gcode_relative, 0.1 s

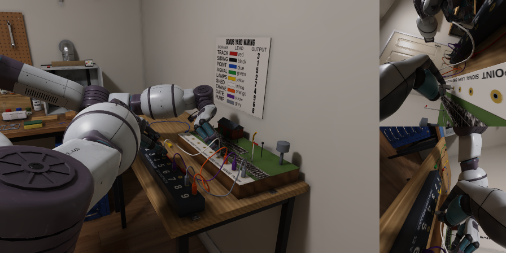R 678 -60 80, 72 -6 -69, 16 98 8, 0, tips 23 44 153, 24 69 155, 9 56 78. L 850 -155 90, 22 -71 -67, 77 55 -33, 0, tips 17 -45 152, 25 -69 155, 9 -55 79. Base. Camera 417 -832 445, 41 85 -33, 90 -43 1

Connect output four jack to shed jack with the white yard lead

T1 G91 G1 X0.2 Y-0.7 Z-1.6
T2 G91 G1 X0.2 Y0.5 Z-1.4
